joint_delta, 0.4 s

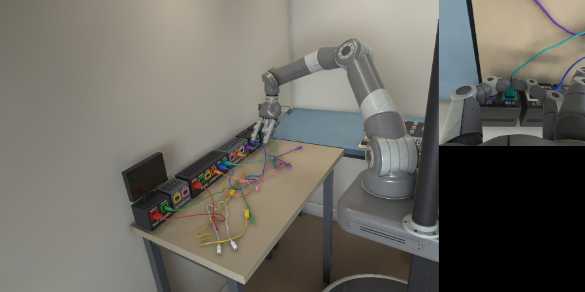R joints 55 48 47 78 -52 76 -126, 657 -277 51, 9 6 -99, -13 99 5, 1, tips 0 -15 158, 30 124 157, 0 10 160, -30 126 156. Torso joints 606. Base. Camera -143 940 653, 63 -67 -40, -76 -64 -13

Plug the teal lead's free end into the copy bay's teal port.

R503492502499503511489524t500490499i500502498m500513500r500499501 B500500500
